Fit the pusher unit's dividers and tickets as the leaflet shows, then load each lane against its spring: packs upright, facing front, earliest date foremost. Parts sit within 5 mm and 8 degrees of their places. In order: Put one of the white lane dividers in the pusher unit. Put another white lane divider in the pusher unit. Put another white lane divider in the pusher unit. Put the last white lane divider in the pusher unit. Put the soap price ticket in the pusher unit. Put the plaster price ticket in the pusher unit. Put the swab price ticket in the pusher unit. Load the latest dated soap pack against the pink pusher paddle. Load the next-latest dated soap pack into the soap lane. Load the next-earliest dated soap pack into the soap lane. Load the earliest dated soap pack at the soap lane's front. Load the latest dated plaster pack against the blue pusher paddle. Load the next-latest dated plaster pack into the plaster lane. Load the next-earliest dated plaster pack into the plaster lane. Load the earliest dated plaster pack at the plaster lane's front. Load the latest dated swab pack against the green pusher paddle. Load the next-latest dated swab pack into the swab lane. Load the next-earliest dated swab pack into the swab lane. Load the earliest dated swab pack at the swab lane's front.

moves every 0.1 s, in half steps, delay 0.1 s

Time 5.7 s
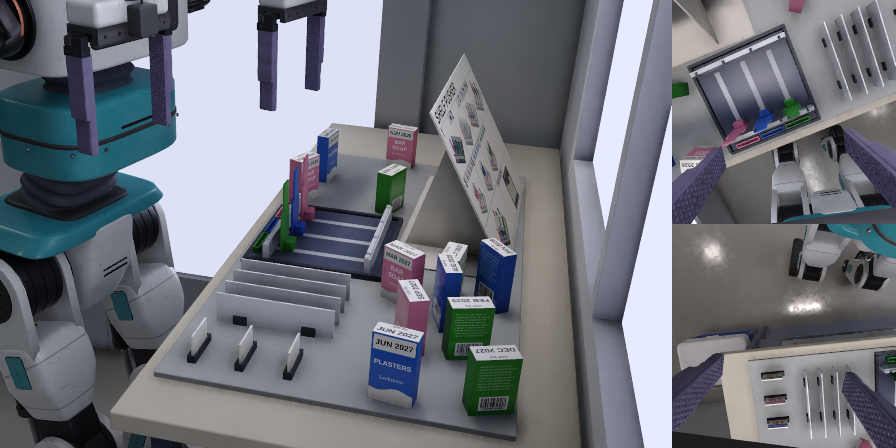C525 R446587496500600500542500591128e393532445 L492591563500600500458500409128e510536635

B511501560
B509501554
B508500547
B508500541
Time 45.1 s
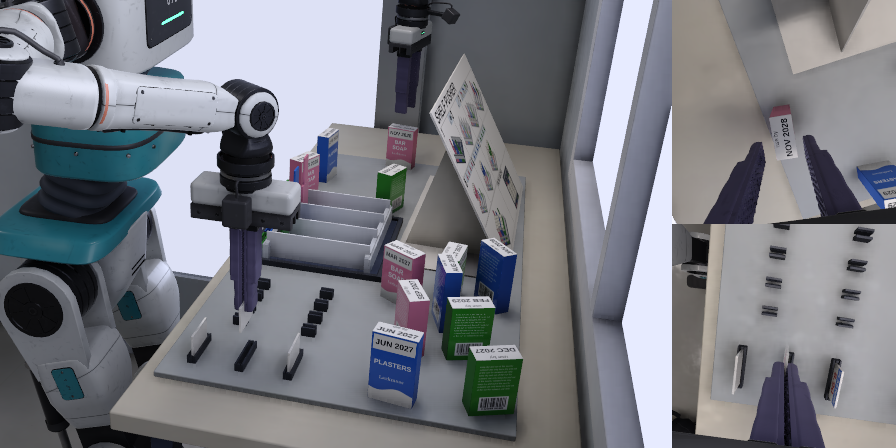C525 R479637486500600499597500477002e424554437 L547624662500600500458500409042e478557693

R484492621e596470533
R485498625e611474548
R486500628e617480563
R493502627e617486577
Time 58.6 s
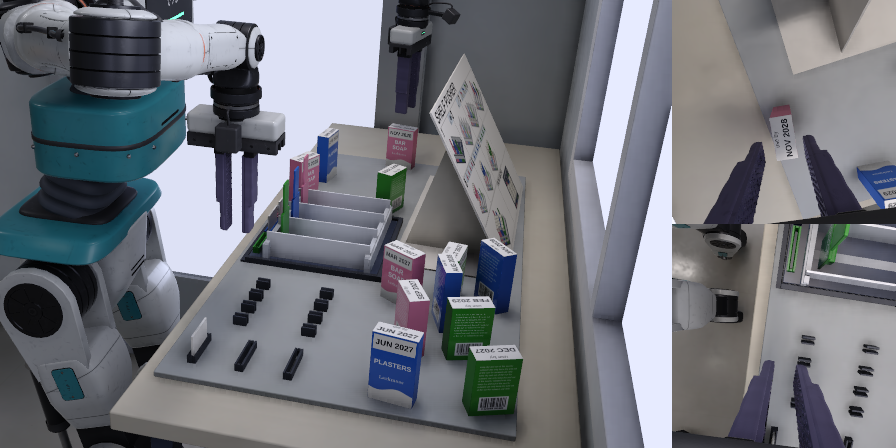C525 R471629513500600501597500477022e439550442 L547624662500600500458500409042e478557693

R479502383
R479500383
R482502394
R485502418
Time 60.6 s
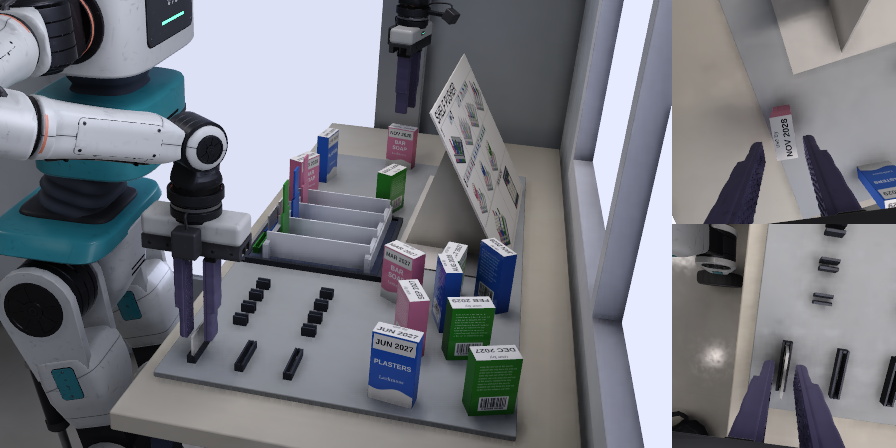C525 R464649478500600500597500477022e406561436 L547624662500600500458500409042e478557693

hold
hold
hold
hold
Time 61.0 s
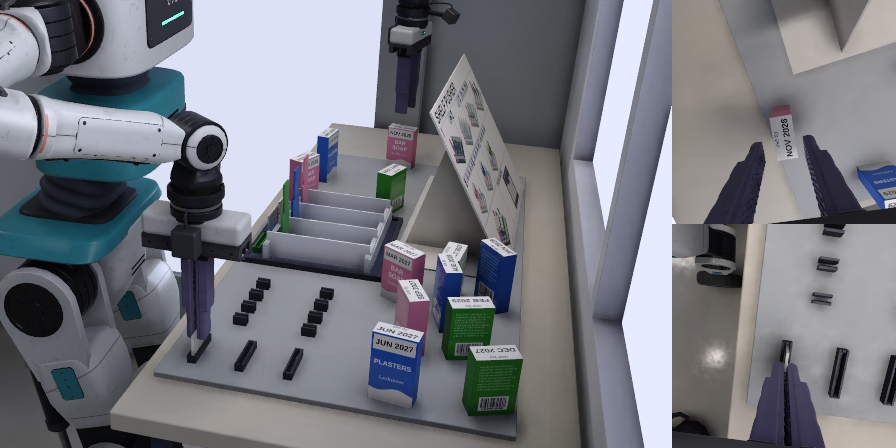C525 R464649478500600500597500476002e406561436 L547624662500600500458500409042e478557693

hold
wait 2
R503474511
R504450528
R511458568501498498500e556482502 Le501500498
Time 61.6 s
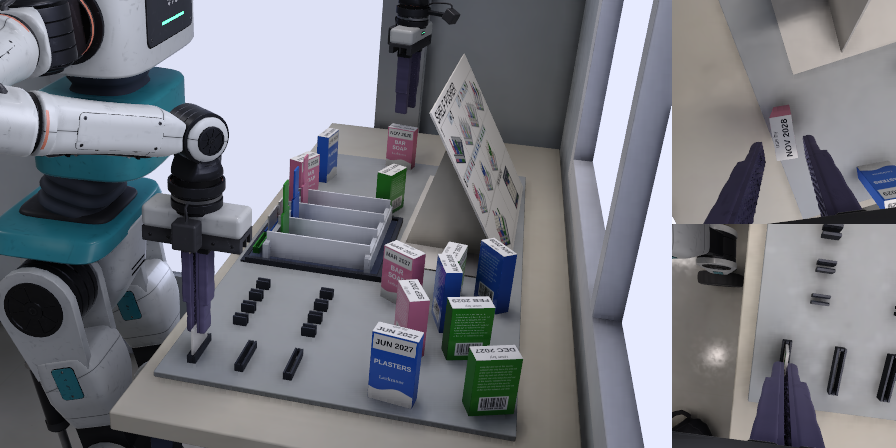C525 R465644481500600500597500476002e407560436 L547624662500600500458500409042e478557693

R514480598e604474509
R515492615e635474522
R515498624e650480543
R518500627e649486560
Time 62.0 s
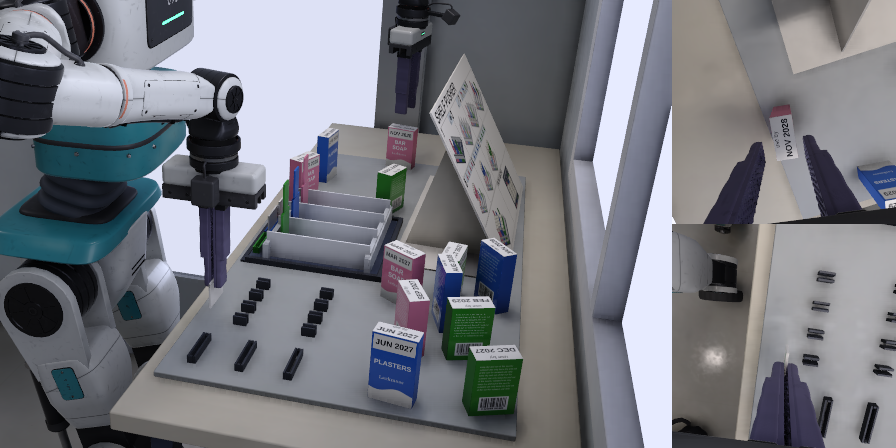C525 R468641502500600498597499477002e427556438 L547625662500600500458500409042e478558693

R520500627e643490579
R522500628e630498594
R522500628e614504606
R525500625e595508613
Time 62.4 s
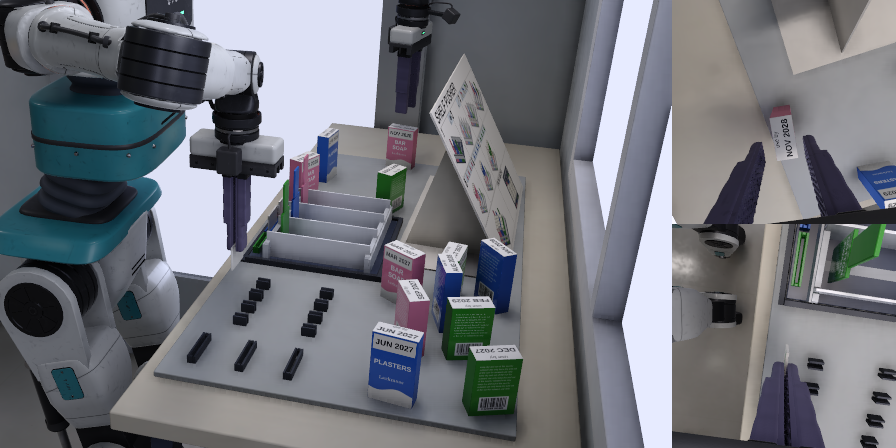C525 R473641533500600498597500477002e467554462 L547625662500600500458500409042e478558693

R529500619e576508609
R525500597e551506587
R520500571
R514500538
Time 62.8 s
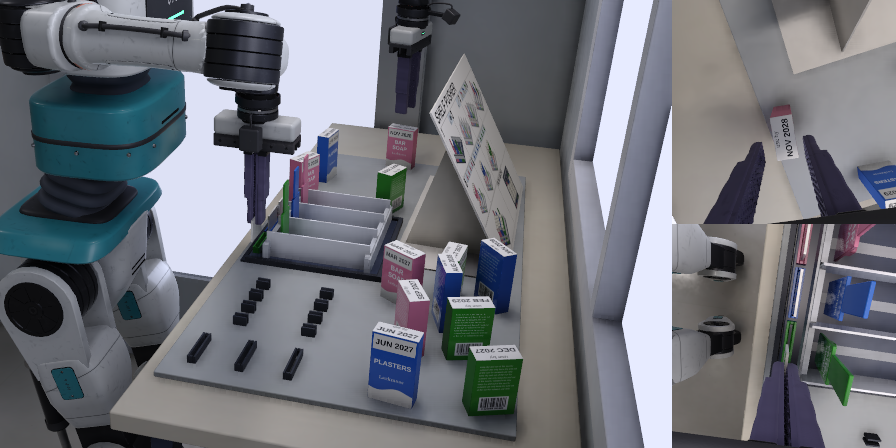C525 R478641553500600499597500477002e479555479 L547624662500600500458500409042e478558693

hold
hold
hold
R502512501
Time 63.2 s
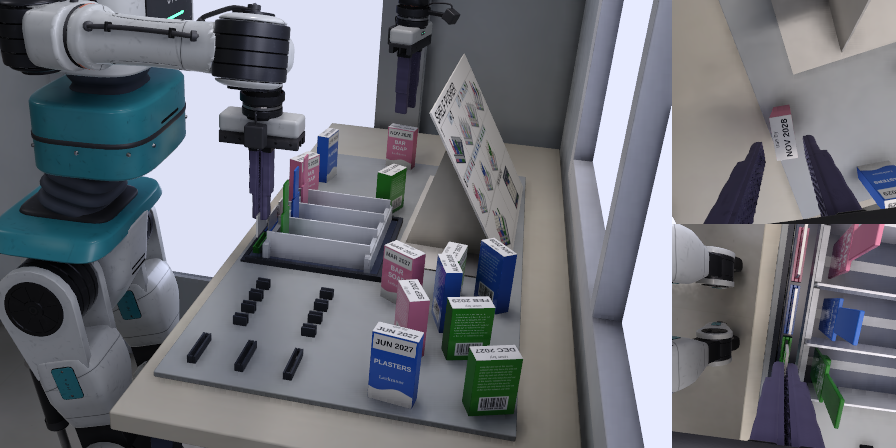C525 R479641556500600500597500477002e480555483 L547624662500600500458500409042e478557693

R502522499502500501500
R501522498
R500518500
R500520500
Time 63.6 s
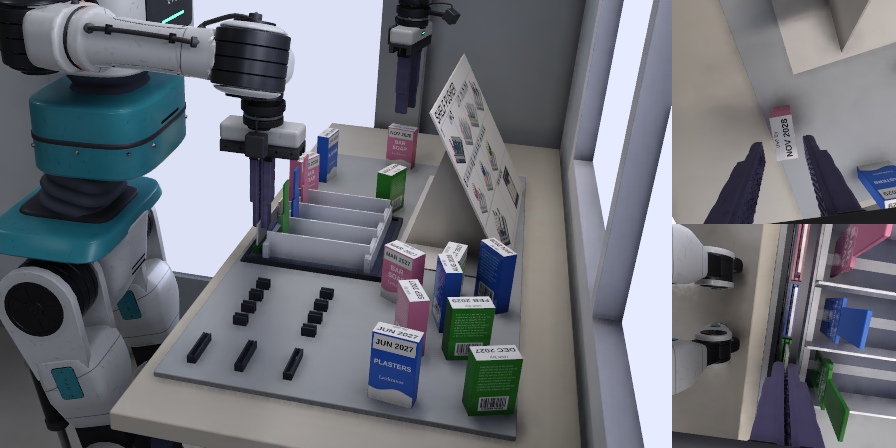C525 R479645556500600500597500477002e480558483 L547624662500600500458500409042e478557693

R500520500
R500512500
hold
hold
L500522500
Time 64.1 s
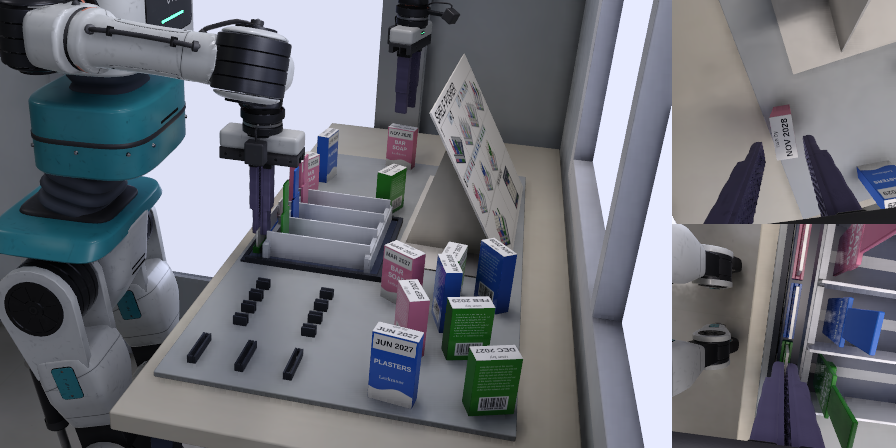C525 R479648556500600500597500477002e481560483 L546624662500600500458500409042e478557693

L500542500
L499552502501498502500
L500552500
L500548500
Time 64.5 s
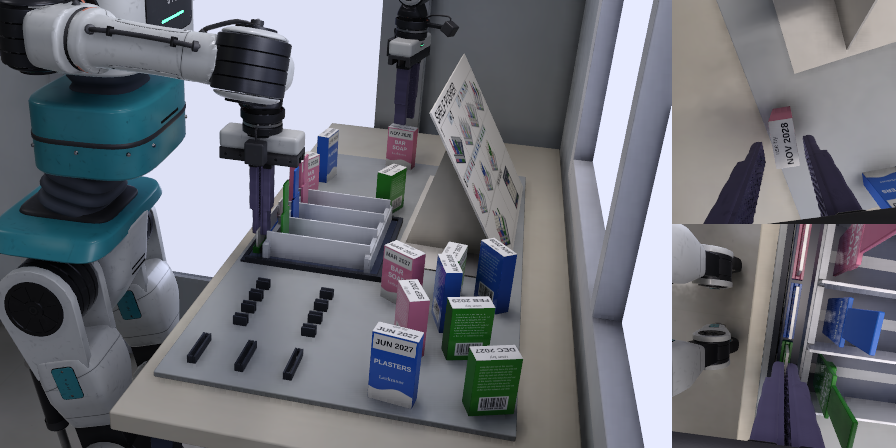C525 R479648556500600500597500477002e481560483 L546633662499600500459500409042e478561692

L500538500
L501522498
hold
L502500501
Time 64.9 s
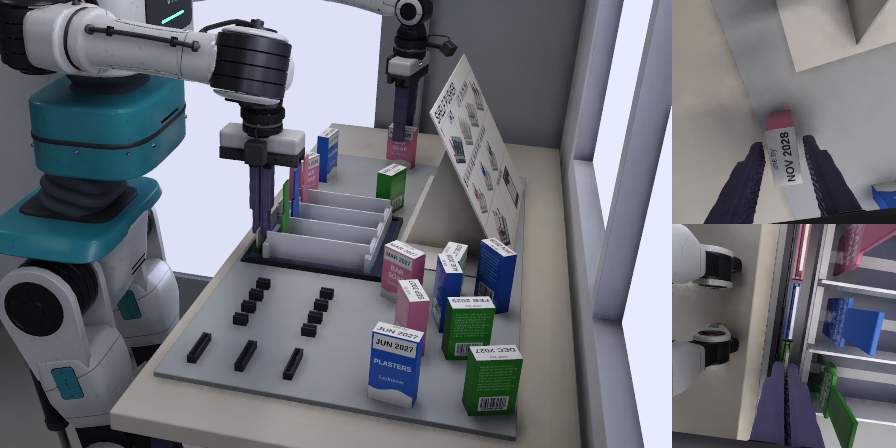C525 R479648556500600500597500477002e481560483 L546640662499600500459500409042e479563692

L502498501500500500484
hold
L500500500
hold
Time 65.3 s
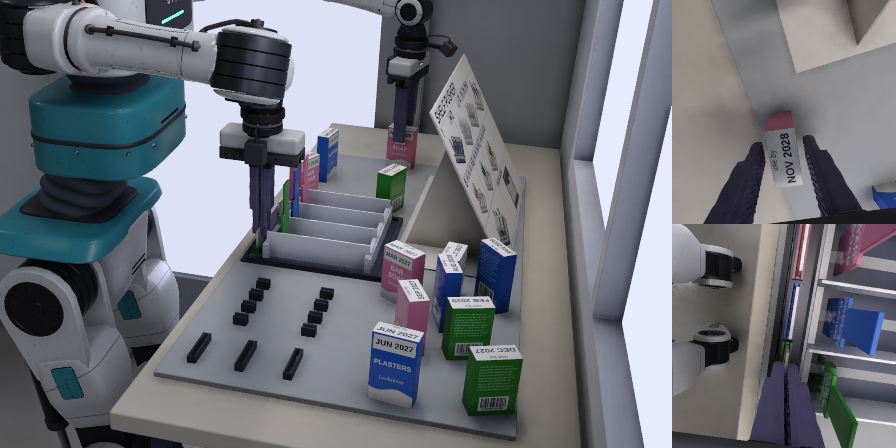C525 R479648556500600500597500477002e481560483 L547640662499600500459500409042e479563692

hold
hold
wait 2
R500504500500500500510
R500504500500500500509
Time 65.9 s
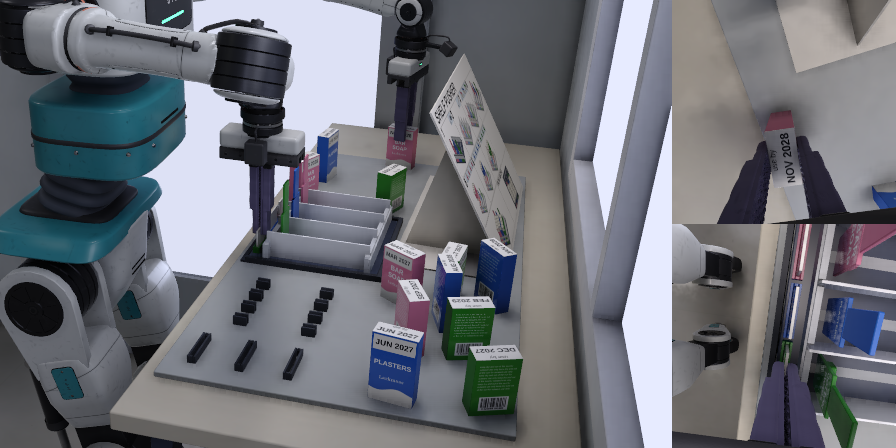C525 R479648556500600500597500477002e481560483 L546640662499600500459500409027e479563692

hold
hold
R502488494500504500531 L500484500
R498462487500510500500 L499454498500502500500
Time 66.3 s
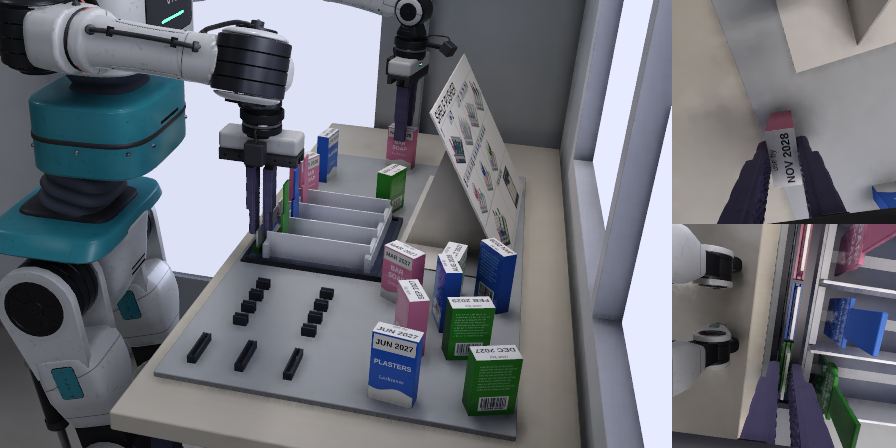C525 R479648556500600500597500477011e481560483 L546640662499600500459500409027e479563692

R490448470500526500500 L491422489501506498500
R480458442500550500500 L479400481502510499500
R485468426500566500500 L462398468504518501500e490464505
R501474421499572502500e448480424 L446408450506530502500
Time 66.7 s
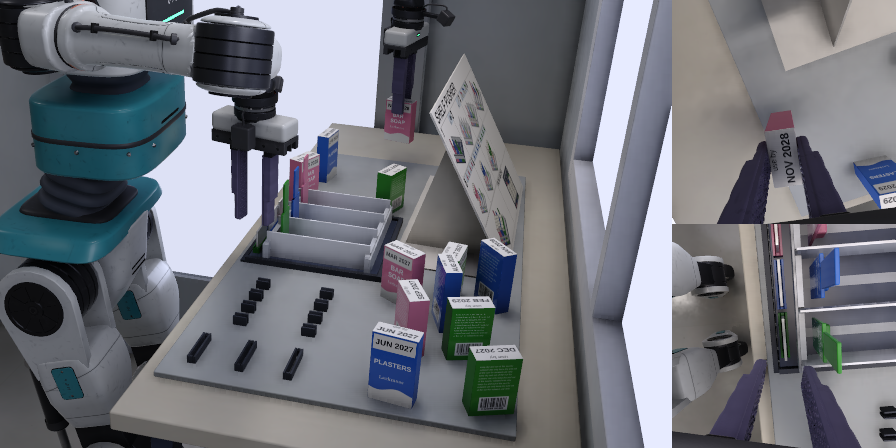C525 R476638546500600501587500450042e476555475 L543622659500600502453502411027e477558693

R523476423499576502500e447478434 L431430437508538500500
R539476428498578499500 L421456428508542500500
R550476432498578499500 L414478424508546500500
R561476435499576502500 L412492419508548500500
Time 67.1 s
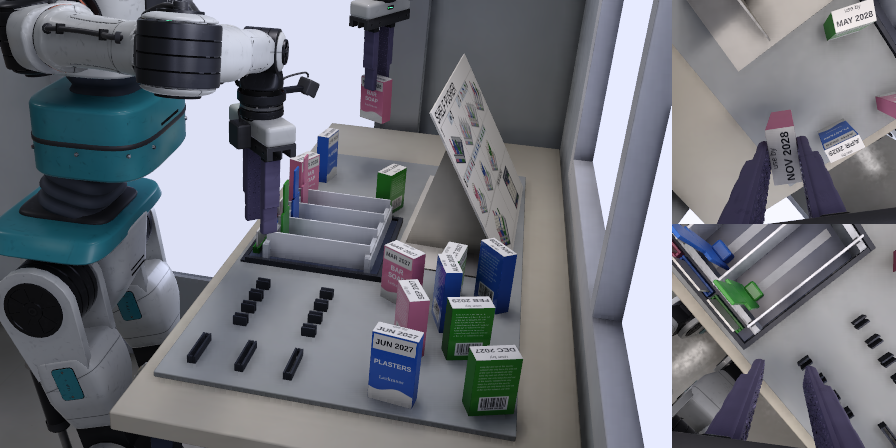C525 R482633530500600501544500410042e464551459 L527608645503600508430507429027e475553694

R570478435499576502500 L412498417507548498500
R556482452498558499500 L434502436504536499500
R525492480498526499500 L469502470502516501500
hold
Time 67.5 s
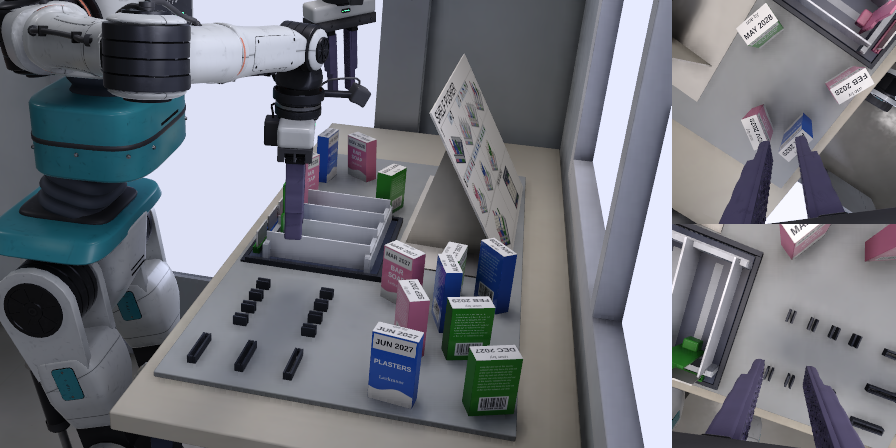C525 R494628518500600501496501400042e457550453 L511607630508599512412513454026e478551692

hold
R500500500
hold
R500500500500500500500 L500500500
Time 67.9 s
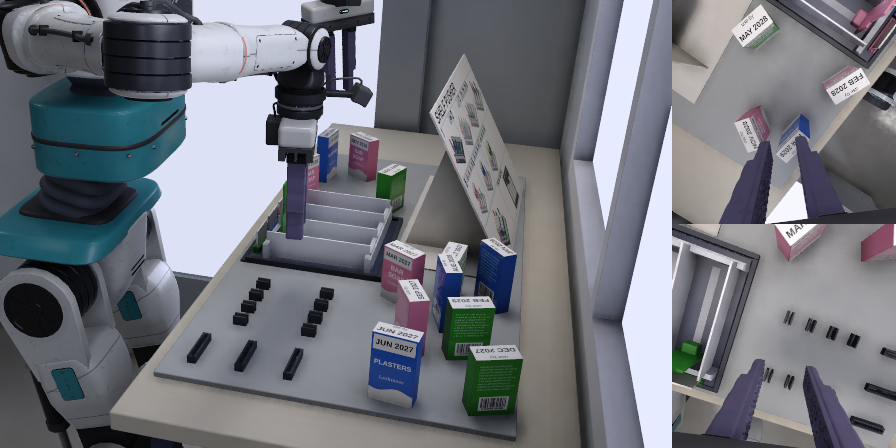C525 R494628518500600500496500400042e457550453 L511608630507599511412512454026e478551692

R500498500 L501502502500500500516
R506480495500506500500 L513514512498494501500
R514460490500514500500 L526532525493488504500
R535462475500532500500 L542550540490482505500
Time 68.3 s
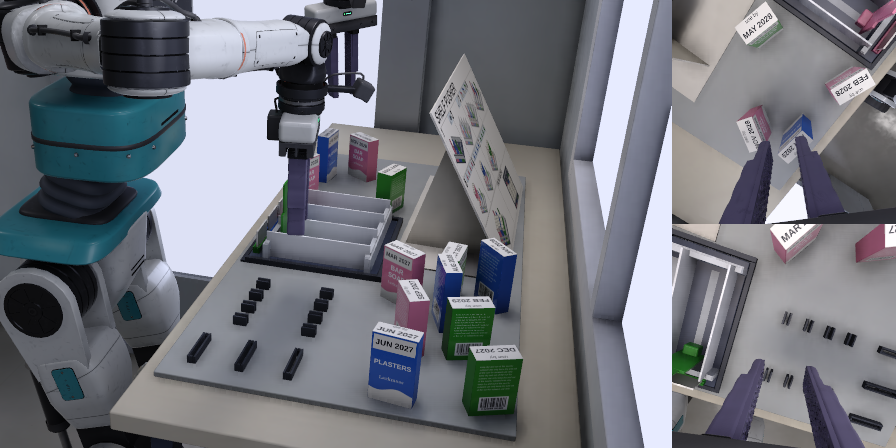C525 R495625517500600500493500400042e457550453 L513610632506599510413510451026e477552692

R558478459500552500500 L554562550488476507500
R571494446500566500500 L547558546488478505500
R579500440500574500500 L536542534491484502500
R579500438498578499500 L519522518496490501500
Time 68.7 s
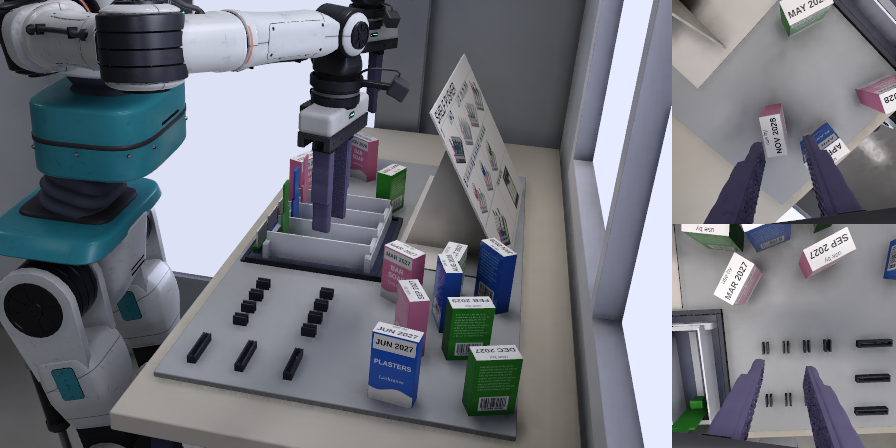C525 R508621507500600501452501412042e456548453 L523622642500600502422501437042e473557696

R581502439498578499500e518496516 L506508506
R581502439498576499500e525496522
R581500441498574499500e526502525
R565500451499562498500e523502522
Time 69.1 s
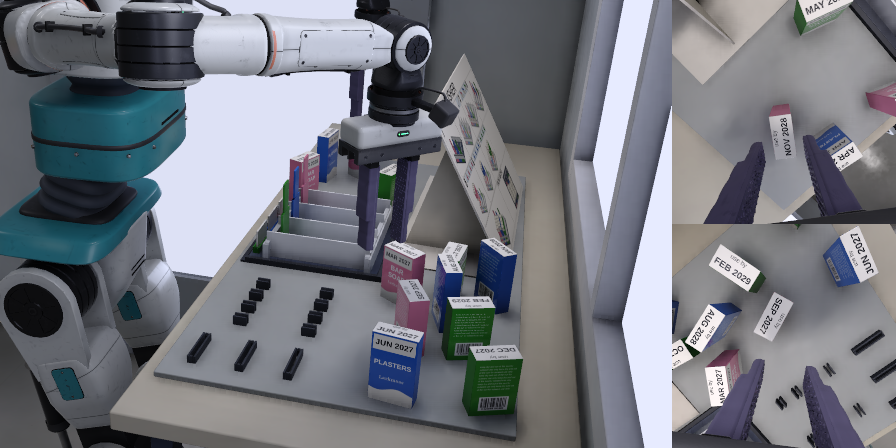C525 R528621491499600501408499461042e462549457 L525624643500600501424500435042e472558696

R548500465499544498500
R529500482499524498500
R510500495498508499500
hold
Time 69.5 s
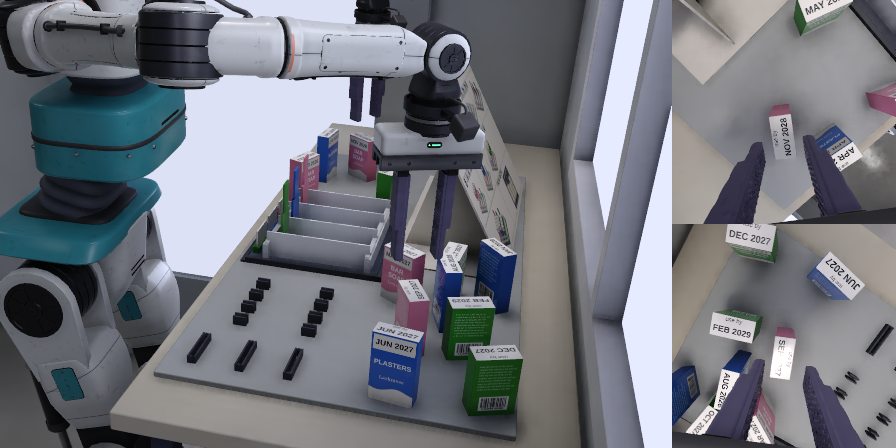C525 R535621486500600500402500482042e465549460 L525624643500600501424500435042e472558696

hold
L500520500498502499500
L502542501
L501554502
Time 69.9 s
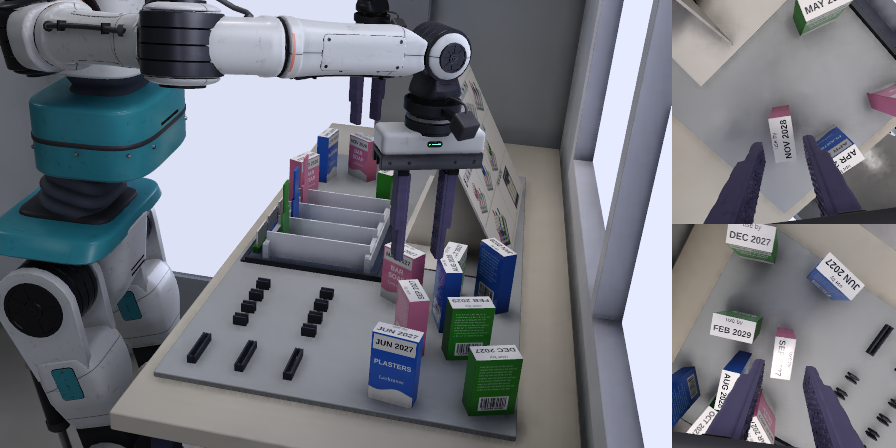C525 R535621486500600500402500482042e465549460 L525627643500600500423500436042e472559697

L499554502
L499548502
L500538500
L500522500
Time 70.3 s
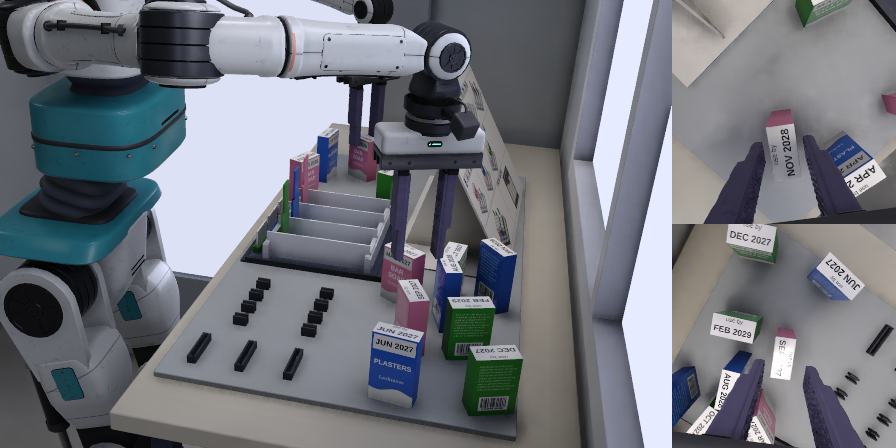C525 R535621486500600500402500482042e465549460 L525638643500600500423500436042e472562697

hold
L500500500
L500500500500500500484
hold
hold
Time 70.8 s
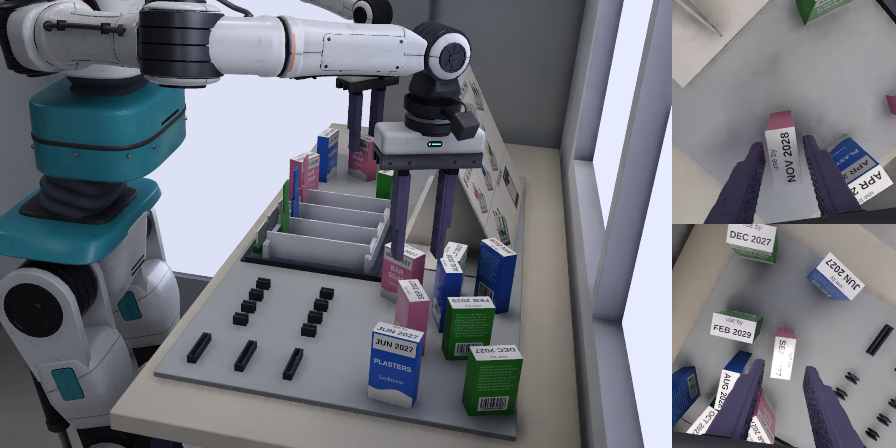C525 R535621486500600500402500482042e465549460 L525640643500600500423500436042e472563696

hold
hold
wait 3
L499468498
L497434497500502500500e496476505
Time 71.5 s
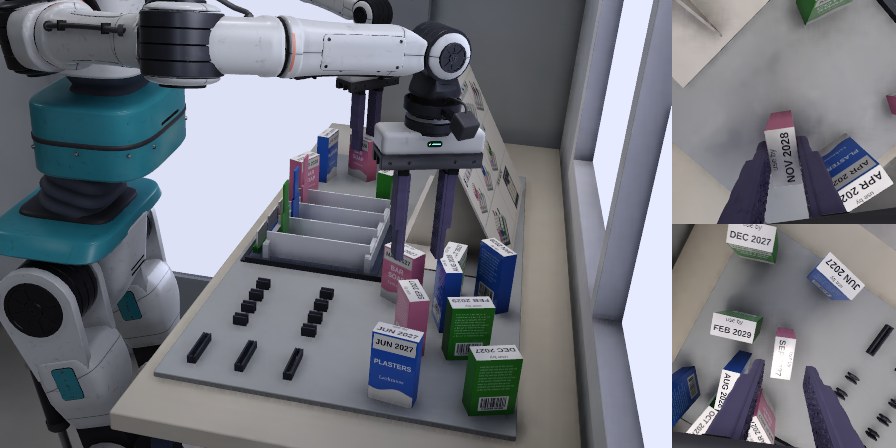C525 R535621486500600500402500482042e465549460 L525640643500600500423500436027e472563696

L494404494501504498500e496468501
L487386488502508499500e503468497
L474382475504514499500e508472494
L463390464504520499500e514466488
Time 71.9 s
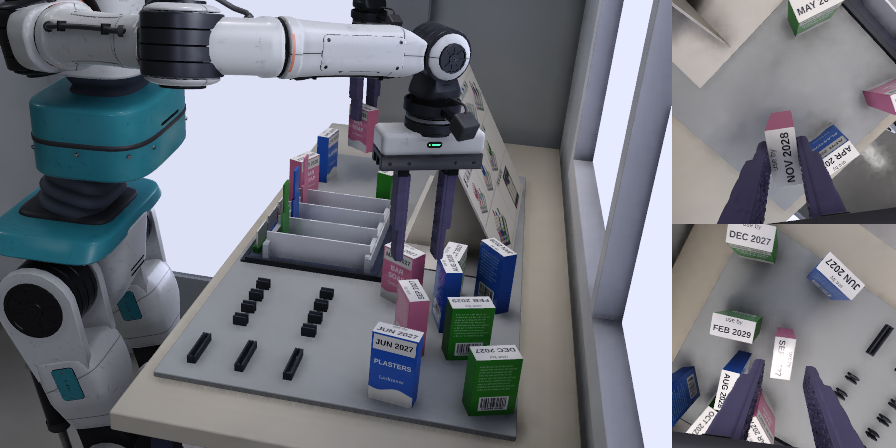C525 R535621486500600500402500482042e465549460 L523620642501600501421501439027e472557697

L445412448507528498500
L430436433510536495500
L421464424510540495500
L417488416510544495500
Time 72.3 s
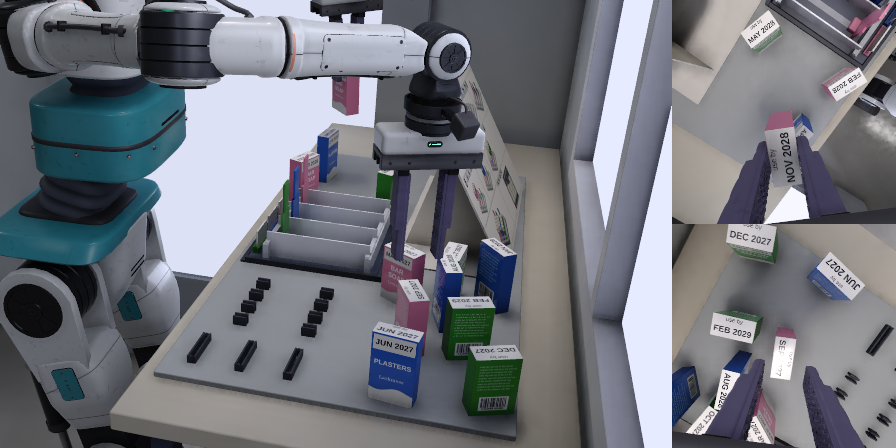C525 R535621486500600500402500482042e465549460 L511600631505600506410507457027e476550693

L419498409509546492500
L425500404509546490500e567460418
L435502397507546492500e568452393
L450506391505546491500
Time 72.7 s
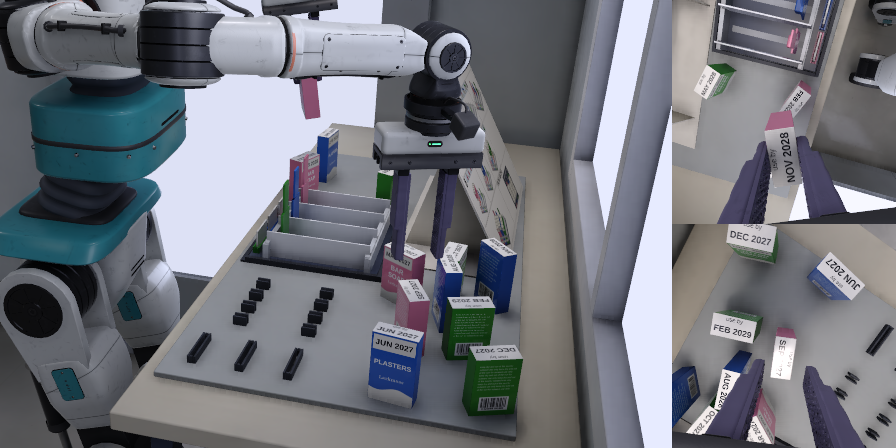C525 R535621486500600500402500482042e465549460 L493598612515598511402516491027e488543679

L464530399504540493500
L477558416502530494500
L488588442499520496500
L494608465499512498500
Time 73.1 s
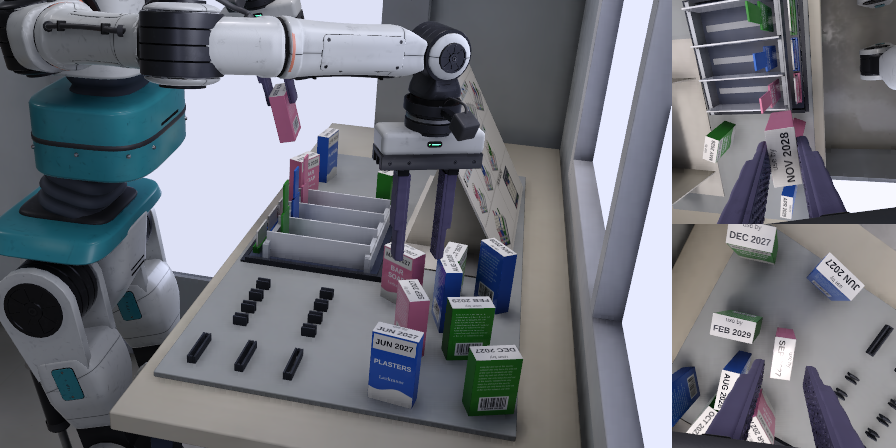C525 R535621486500600500402500482042e465549460 L485607590526596509405523522027e502541649

L495596482498506499500
L496570493
L499538498
hold
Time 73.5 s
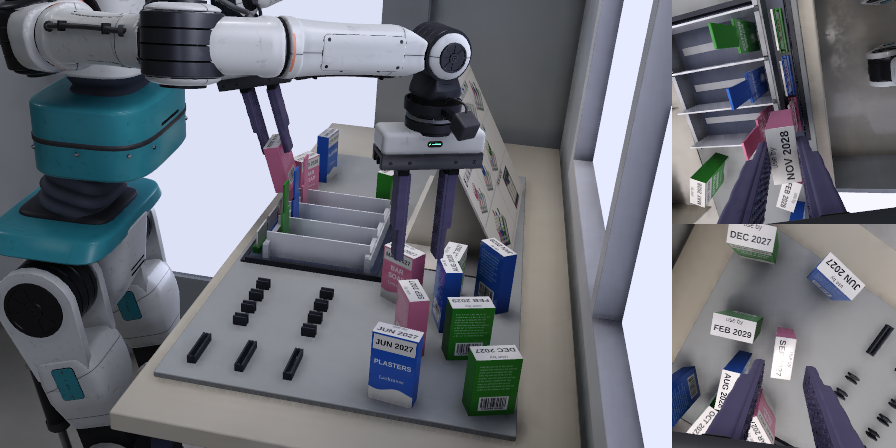C525 R535621486500600500402500482042e465549460 L484626587527596508406524526027e505550645

hold
L499500498
hold
L502500499
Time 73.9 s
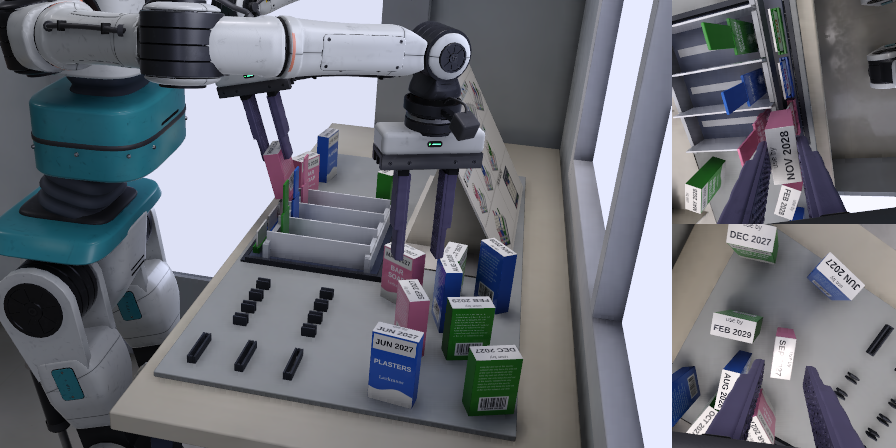C525 R535621486500600500402500482042e465549460 L484626586527596507406524525027e505550645

L516500496502502501500
L531502493
L540502487502500501500
L539502482
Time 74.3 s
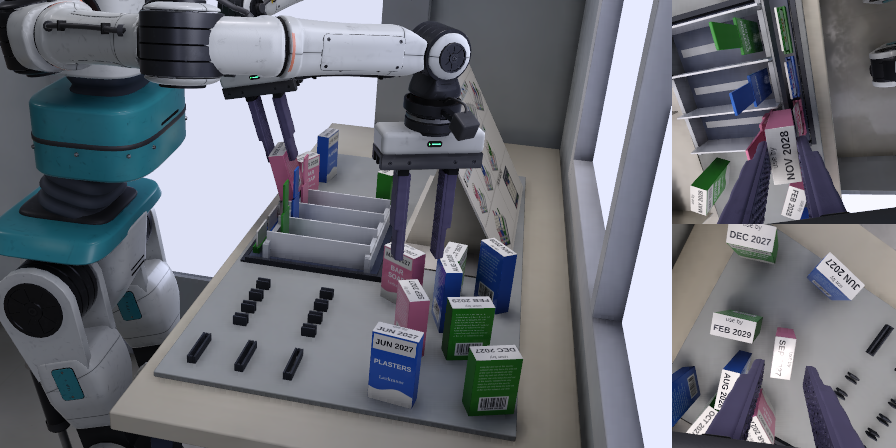C525 R535621486500600500402500482042e465549460 L487626585526596508407524527027e505550646

L527508485498500499500e500498500
L516516494494500498500
L511526505487500502500
L509536513481500507500
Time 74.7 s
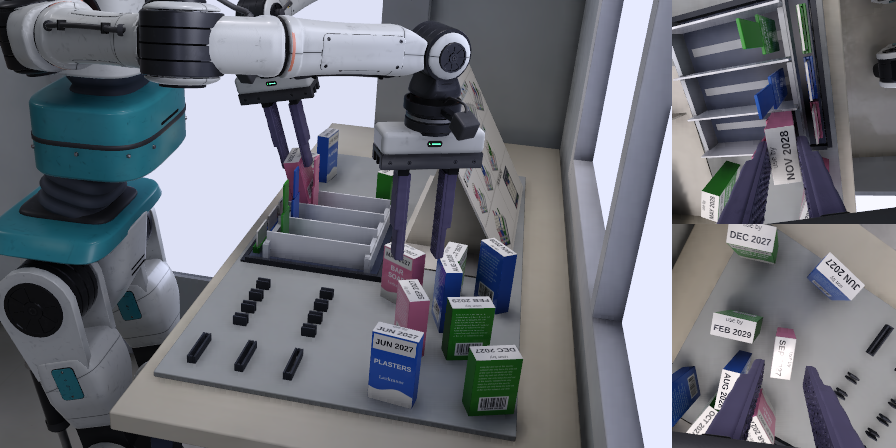C525 R535621486500600500402500482042e465549460 L493628583525596508406522526028e505551646

L509538511484500510500
L508532507491500516500
L512522502501500525500
L513514498505500531500
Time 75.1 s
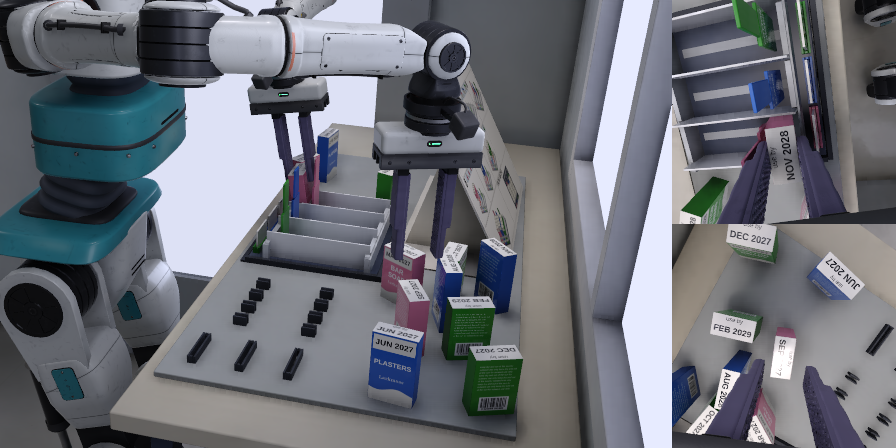C525 R535621486500600500402500482042e465549460 L495636585515599498404515524027e502558659

L509508498504500522500
L502504499
hold
hold
